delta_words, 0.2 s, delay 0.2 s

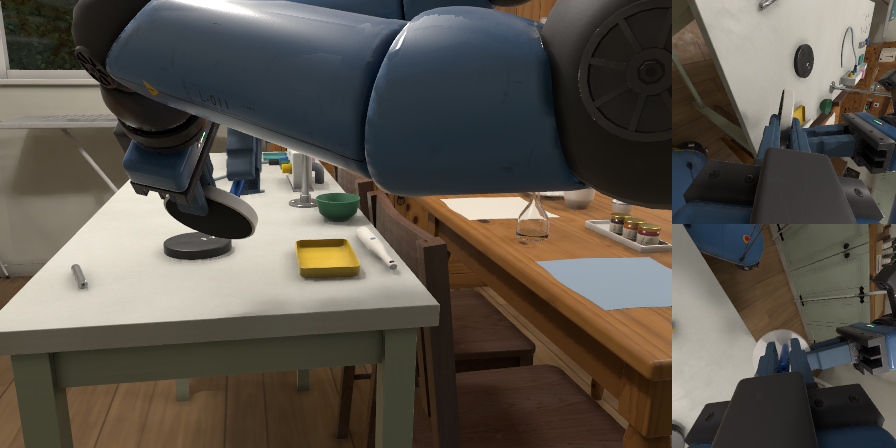R -99 113 619, 4 74 -67, -8 -66 -74, 19. L -141 123 575, -3 65 76, 22 -74 64, 15. Camera 266, 0 26 97, 100 0 0

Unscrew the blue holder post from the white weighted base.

R right 1 down 2 away 1 tipaway 10 ccw 33 tipleft 28 close 19 L right 1 up 3 near 1 tipaway 1 close 15
